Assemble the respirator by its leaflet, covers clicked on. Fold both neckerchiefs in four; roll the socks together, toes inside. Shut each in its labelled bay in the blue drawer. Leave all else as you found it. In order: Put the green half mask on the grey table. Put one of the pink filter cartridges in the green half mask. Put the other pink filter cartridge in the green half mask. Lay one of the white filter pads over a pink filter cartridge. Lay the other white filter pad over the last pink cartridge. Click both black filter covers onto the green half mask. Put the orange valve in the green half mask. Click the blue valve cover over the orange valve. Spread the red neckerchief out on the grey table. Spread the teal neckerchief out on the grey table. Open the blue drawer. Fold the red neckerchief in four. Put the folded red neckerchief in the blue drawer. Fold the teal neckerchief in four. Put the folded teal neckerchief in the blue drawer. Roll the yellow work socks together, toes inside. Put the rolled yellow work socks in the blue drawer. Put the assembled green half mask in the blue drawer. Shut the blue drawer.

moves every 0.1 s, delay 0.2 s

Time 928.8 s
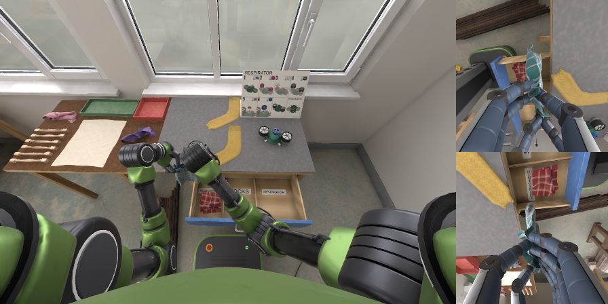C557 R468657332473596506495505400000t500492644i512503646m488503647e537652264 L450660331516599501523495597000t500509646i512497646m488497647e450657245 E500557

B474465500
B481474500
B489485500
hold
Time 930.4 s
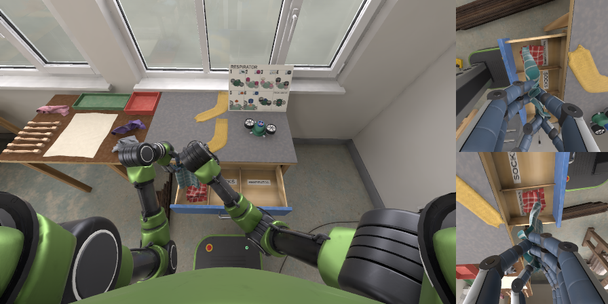C557 R462661334473596506495505400000t500492644i512503646m488503647e531655264 L445664332516599501523496597000t500509646i512497646m488497647e445660246 E500557

hold
hold
hold
hold
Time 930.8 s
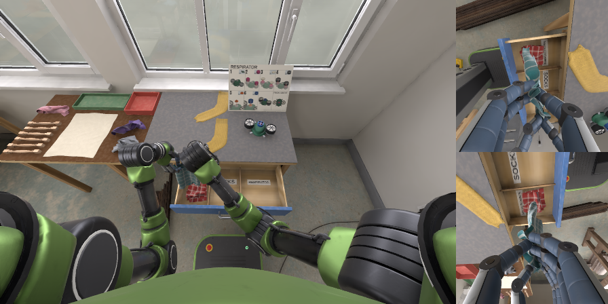C557 R462661334473596506495505400000t500492644i512503646m488503647e531655265 L445664332516599501523496597000t500509646i512497646m488497647e445660247 E500557

hold
hold
hold
hold
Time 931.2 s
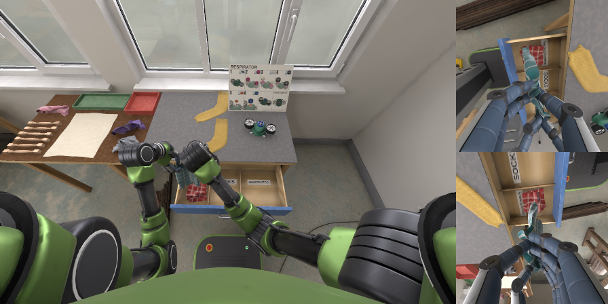C557 R462661334473596506495505400000t500492644i512503646m488503647e531655265 L445664332516599501523496597000t500509646i512497646m488497647e445660247 E500557

hold
hold
hold
R501502502 L501502502
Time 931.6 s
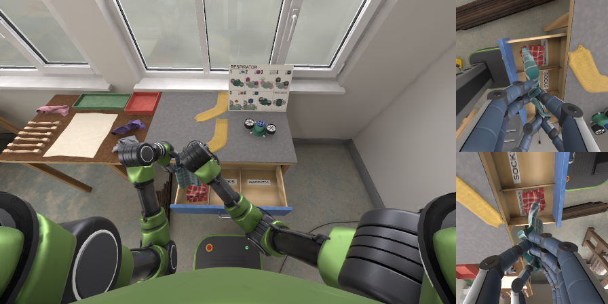C557 R462661334473596506495505400000t500492644i512503646m488503647e531655265 L445664332516599501523496597000t500509646i512497646m488497647e445660247 E500557

R502504505 L502504505
R502507510500499501500 L502507508500499500500
R502509512500498501500 L503508511
R503510514 L503510512501498501500
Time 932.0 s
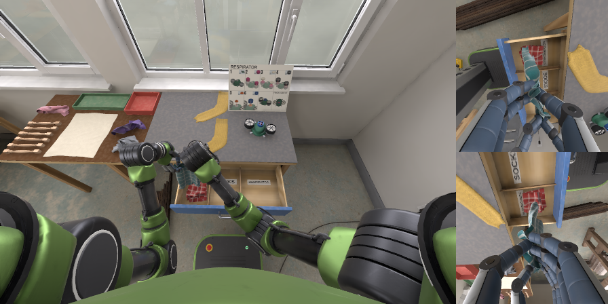C557 R462662336473596506495505400000t500492644i512503646m488503647e532655265 L445665334516599501523496597000t500509646i512497646m488497647e445660247 E500557

R503511515 L503511513
R503511515501498501500 L503512513
R503511515 L503511513500499501500
R503511515500498501500 L503511514
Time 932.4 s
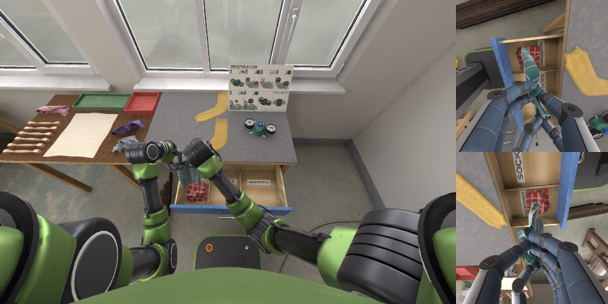C557 R463666341472596506497505400000t500492644i512503646m488503647e532655266 L446669339516599501522495598000t500509646i512497646m488497647e445660248 E500557

R503511516 L503511514500498501500
R503512516500498501500 L502511514
R503512516 L502512513
R503511516501498501500 L503512513501499500500
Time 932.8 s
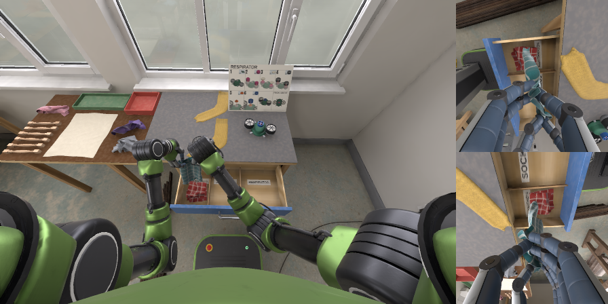C557 R464671347471596505500505400000t500492644i512503646m488503647e533654268 L447673344515599501520496598000t500509646i512497646m488497647e445660251 E500557

R503511515 L503511513501499501500
R503511515501498501500 L503511514501498501500
R503512515 L503511514
R503512516500498501500 L503511514
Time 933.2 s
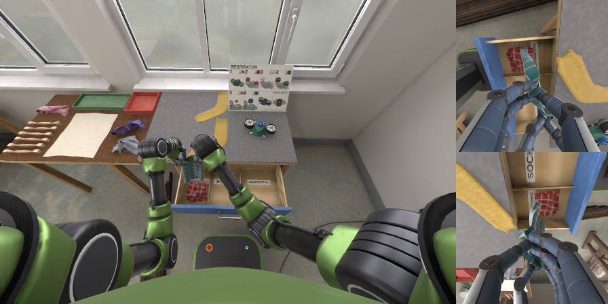C557 R465674352470595505501505400000t500492644i512503646m488503647e533654270 L447677348514599502519496598000t500509646i512497646m488497647e444660253 E500557

R503511516 L503511514501499500500
R503511516500498501500 L503511514501499501500
R503511515 L503512513501498501500
R503511516 L503511513
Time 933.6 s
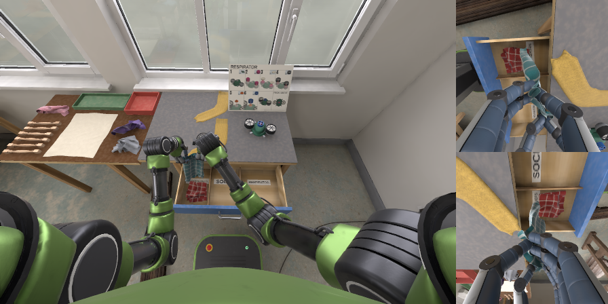C557 R465679357470595504503505400000t500492644i512503646m488503647e533653272 L448681354514599502517495598000t500509646i512497646m488497647e444660255 E500557

R503512514500499501500 L502511513
R503512509 L502512508501499501500
R502512502501499501500 L501513501501499502500
R501512496501499501500 L501512495
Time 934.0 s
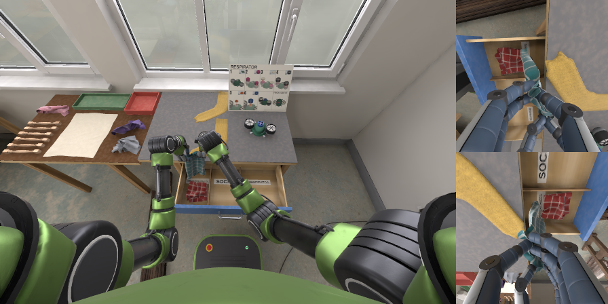C557 R466683363469595503505505400000t500492644i512503646m488503647e533652275 L449685358513599503516495599000t500509646i512497646m488497647e444660258 E500557

R501511492 L501511491500500502500
R501509491500500501500 L501509491500500502500
R501507493500500501500 L501507493500500502500
R500504496 L500504495
